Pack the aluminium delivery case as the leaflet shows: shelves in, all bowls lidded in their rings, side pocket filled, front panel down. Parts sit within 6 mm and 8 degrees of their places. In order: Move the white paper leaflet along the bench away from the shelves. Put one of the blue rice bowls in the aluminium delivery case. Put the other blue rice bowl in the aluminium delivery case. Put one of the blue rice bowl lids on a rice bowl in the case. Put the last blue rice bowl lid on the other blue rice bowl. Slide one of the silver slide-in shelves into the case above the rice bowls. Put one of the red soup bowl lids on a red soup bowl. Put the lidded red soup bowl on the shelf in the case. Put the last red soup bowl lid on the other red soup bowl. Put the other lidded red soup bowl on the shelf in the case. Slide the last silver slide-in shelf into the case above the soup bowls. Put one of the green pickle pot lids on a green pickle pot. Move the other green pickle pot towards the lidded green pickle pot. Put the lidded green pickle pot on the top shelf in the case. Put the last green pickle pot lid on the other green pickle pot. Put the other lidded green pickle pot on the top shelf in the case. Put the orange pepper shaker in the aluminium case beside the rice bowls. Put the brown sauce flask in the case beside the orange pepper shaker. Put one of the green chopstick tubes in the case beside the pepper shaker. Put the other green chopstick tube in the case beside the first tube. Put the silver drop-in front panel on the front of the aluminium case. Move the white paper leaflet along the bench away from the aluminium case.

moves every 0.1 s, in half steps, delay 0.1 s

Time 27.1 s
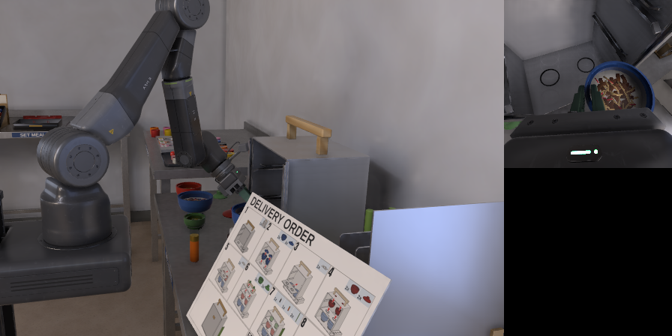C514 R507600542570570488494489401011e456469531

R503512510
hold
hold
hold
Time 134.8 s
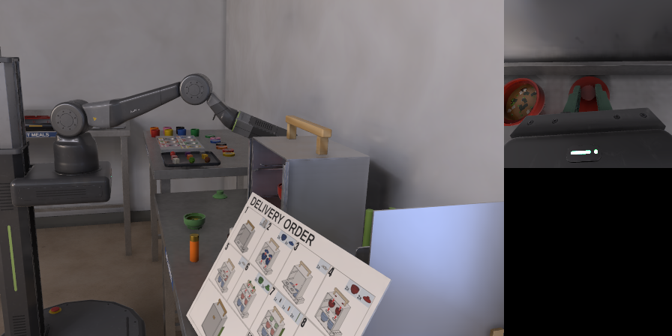C514 R569617626566571527537500407027e453523626

R483464545500478500500
R483466545500478500500
R484466543500478500500
R485468539500480500500
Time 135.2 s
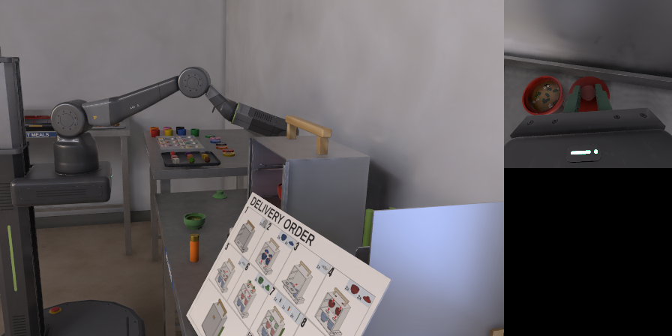C514 R566610636560571537552500414027e451518628

R487472536500482500500
R489474530501486498500
R494484517500492500500
R496494505
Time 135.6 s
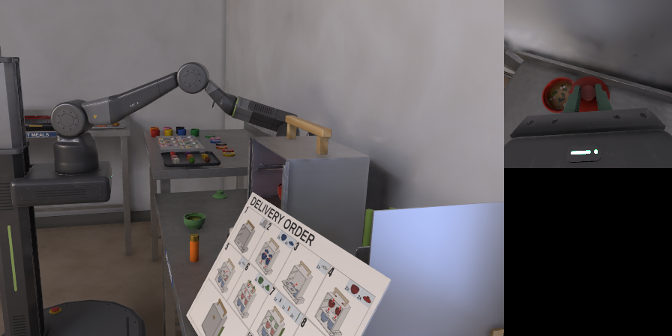C514 R563604643555570544563500422027e450514629

R497500501500500500500
hold
hold
hold
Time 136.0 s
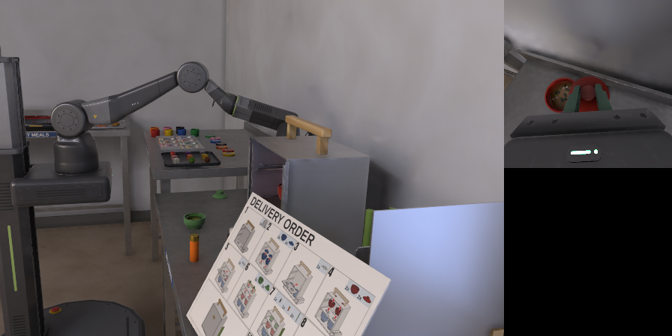C514 R563603644554571545564500423027e450514630

hold
R493506514
R484514530
R478518543
R476520547
R476522547
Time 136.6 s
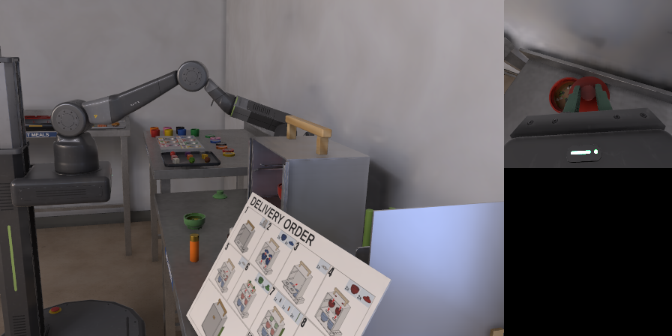C514 R560606649555571545563500423027e450513633

R476522547
R478518541
R484516532
R489514519
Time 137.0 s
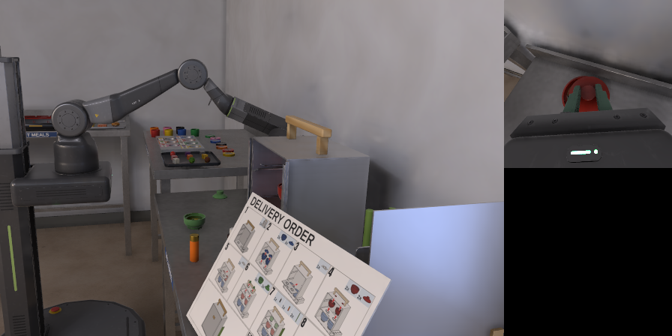C514 R556611659555571545563500423027e449512638

R493514506
R498512499
R500510500
R498506499
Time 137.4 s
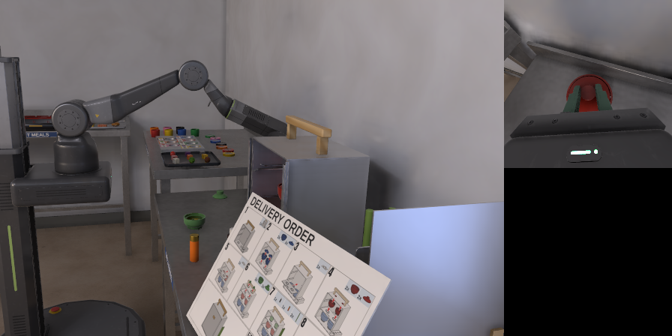C514 R555615661555571545563500423027e449513639

hold
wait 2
R497498501500500500513
hold
hold
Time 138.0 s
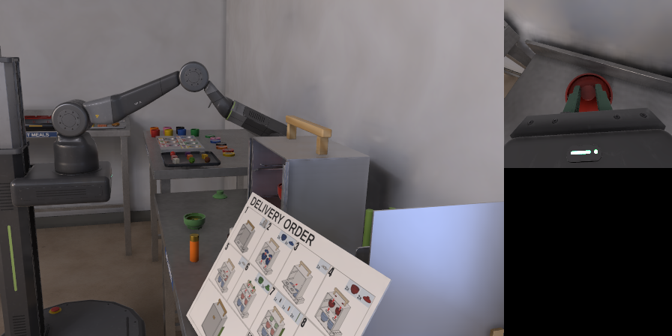C514 R555616661555571545563500423027e450514639

hold
hold
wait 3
R493484495500500500540
R486470491501500498540
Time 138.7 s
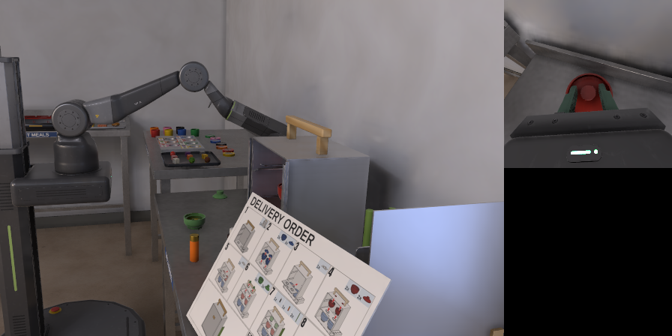C514 R555616661554571545564500423040e450514639

R482466487502500494540
R480472484505500493540
R482484485508500490540
R482496487511500487530
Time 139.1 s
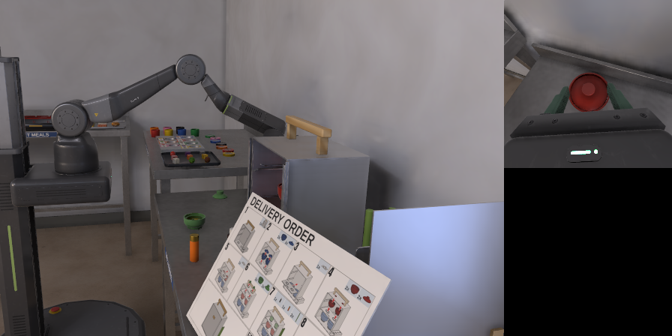C514 R551610659557568546563500423080e447507637

R482502487514500486500
R483500487515498484500
R482500487513498483500
R481500489513500483500
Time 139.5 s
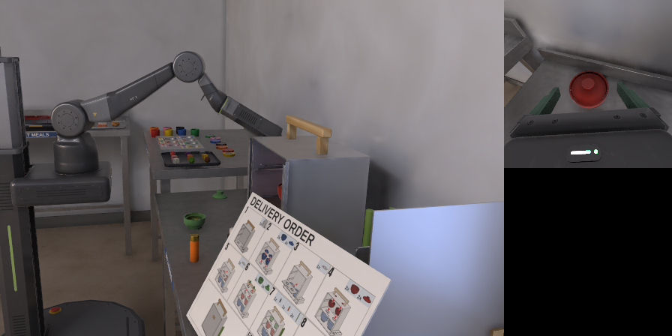C514 R548610656563557552564500423110e447506630

R479500488515500484500
R480500486515500484500
R477500483516498480500
R475500482517498478500
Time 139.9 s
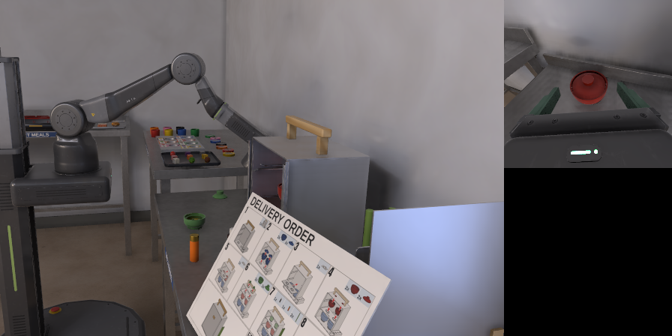C514 R544610653570544557563500422110e447508622

R478500483516500480500
R483498487512500485500
R488500493507500492500
hold
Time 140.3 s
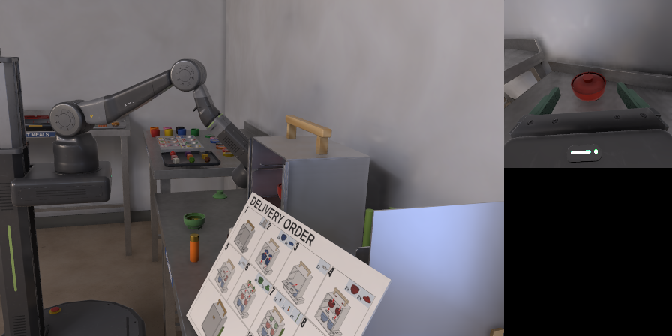C514 R540611649574527561563500423110e448512615

hold
hold
hold
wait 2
R512508513
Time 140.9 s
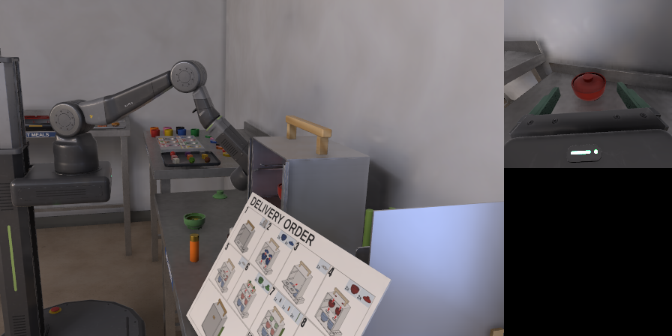C514 R539611649575526561563500423110e449513614

R526518522
R533526532
R537528533
R539530534
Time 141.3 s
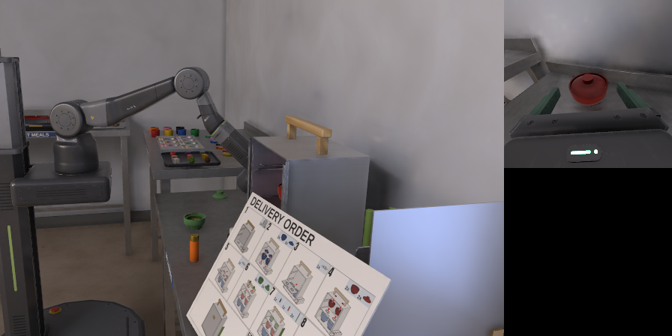C514 R545615654574526562564501423110e451518617

R539528534
R533522532
R528516528
R522512521
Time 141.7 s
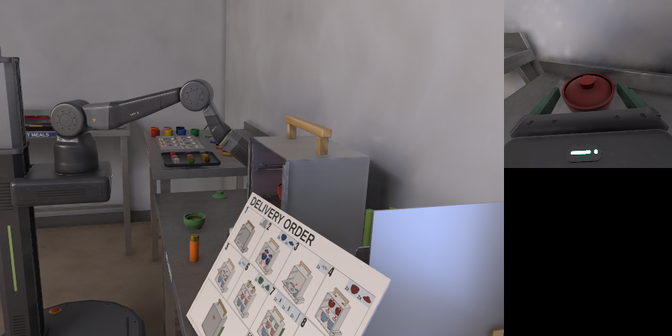C514 R554621661574526562564501423110e454528622

R516508515
R507504509
hold
hold
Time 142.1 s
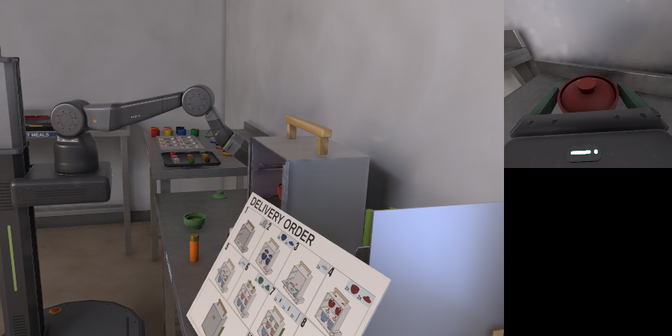C514 R557623663575526561563500423110e455533625

hold
R497496501498500499460
R497496501498500499460
R497498501500500500460
hold
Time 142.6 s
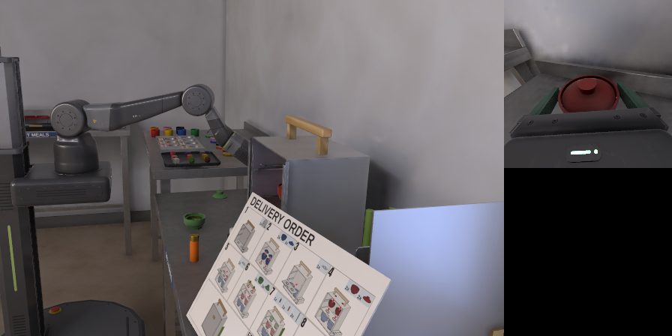C514 R557623664575526561563500423110e455532625

R500498500500500500460
R500498500500500500490
R497498501501500498490
R497498501501500498490
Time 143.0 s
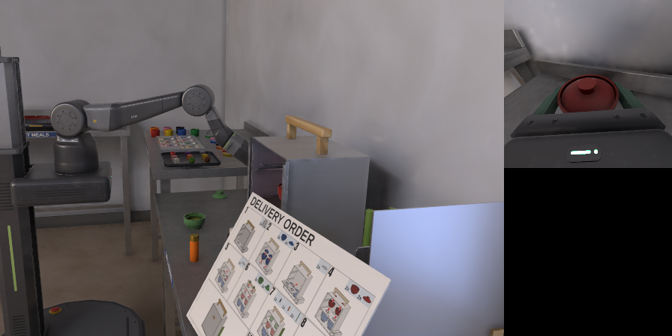C514 R557623663575526561563500423099e455533625

R497498501500500500500
hold
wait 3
R496478499
R489456494
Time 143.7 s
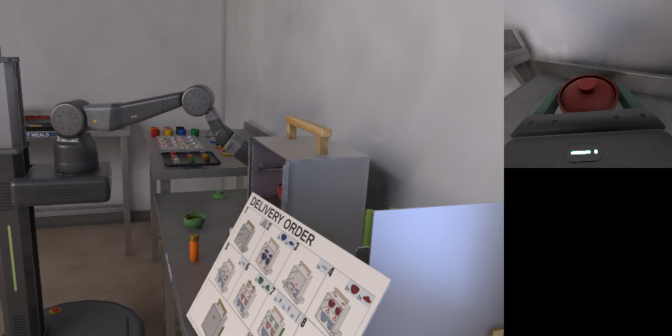C514 R557623663575526561563500423099e455533625

R470436482500502500500
R449432470500506500500
R436428459501508498500
R430432454500508500500
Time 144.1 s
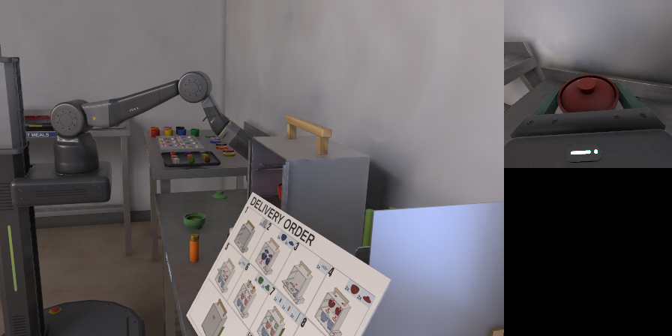C514 R551612660576526559561500421099e452519623

R428434454500508500500
R427432456500508500500
R426434453501508498500
R425434450501510498500
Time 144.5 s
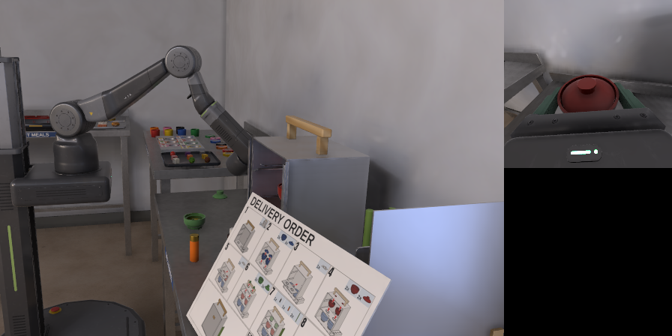C514 R536598650580526554556500417099e443500617

R425436450500510500500
R425438450498510499500
R423442448500512500500
R425446444500514500500
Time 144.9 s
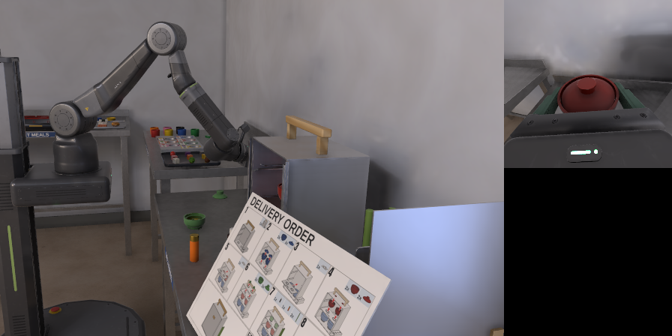C514 R520584638584526548549500413099e431483611

R425452438501514498500
R425458433501516498500
R427466426500518500500
R430474418500518500500
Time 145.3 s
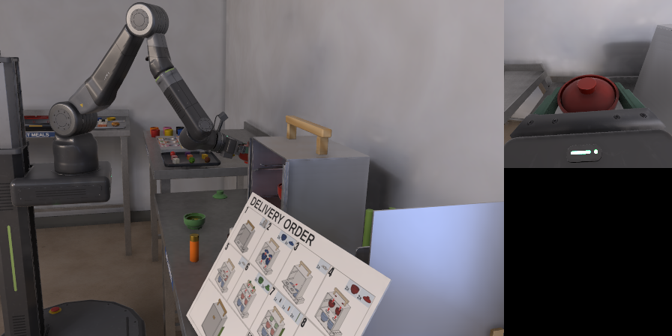C514 R504574625589526538539500408099e417471605

R437486412500518500500
R443496406500518500500
R452504401498518499500
R461512398498518499500
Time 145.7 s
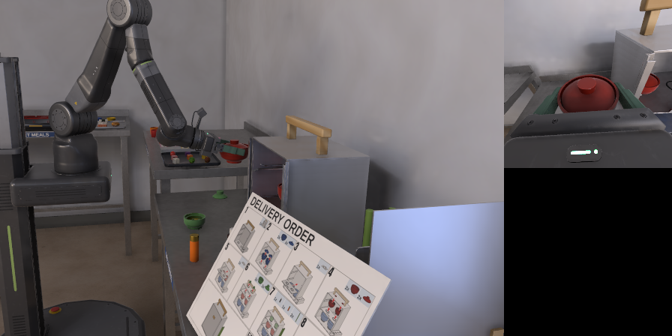C514 R490571606593526526527500404099e407466597

R473520396500518500500
R480524394500516500500
R489526393500516500500
R499526395501516498500
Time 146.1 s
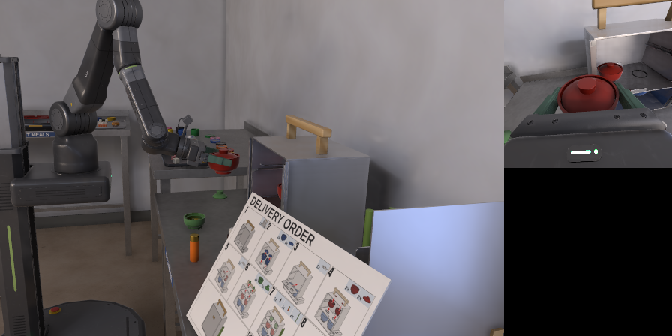C514 R484575583596526514514500401099e403469584

R506528398500514500500
R513528398500514500500
R521526399498514499500
R529526400498514499500
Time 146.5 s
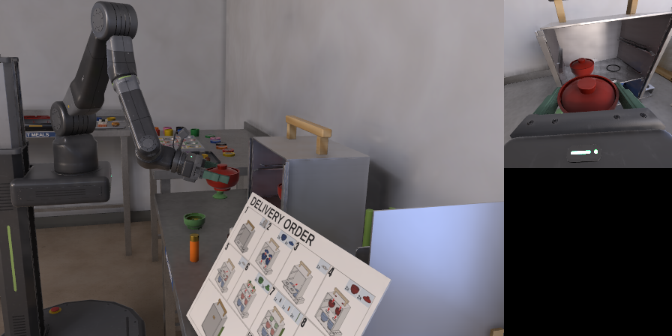C514 R485582560597526504504500400099e403477573

R537526403500512500500
R541522407500510500500
R546520412500510500500
R547516419
